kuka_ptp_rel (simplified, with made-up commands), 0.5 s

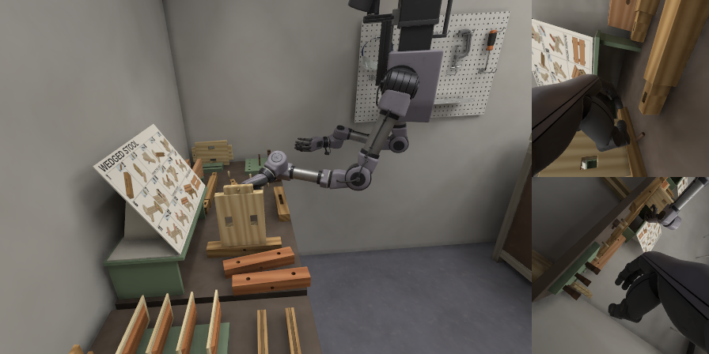R joints -13 5 117 76 -33 -160, 513 -171 921, 100 -5 5, 6 100 -4, 36, tips 15 21 124, 23 73 126, 5 73 125, -13 73 122, -33 73 109. L joints 13 12 82 -42 -67 18, 519 507 879, -16 66 -73, -91 -38 -14, 11, tips 15 -28 108, 22 -65 110, 5 -43 74, -11 -40 66, -27 -38 60. Torso joints 624. Base. Camera 85 1328 1416, 36 -84 -40, -93 -37 -5

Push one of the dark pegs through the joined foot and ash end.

R: PTP_REL {A1 -0.03, A2 -0.52, A3 -0.03, A4 -0.20, A5 -0.19, A6 -0.18}
R: GRIP(36.2)
L: PTP_REL {A1 -0.02, A2 0.32, A3 0.03, A4 0.23, A5 0.02, A6 -0.06}
L: GRIP(11.2)
SET_base({forward -4.3, left 31.2, turn_left 2.30})
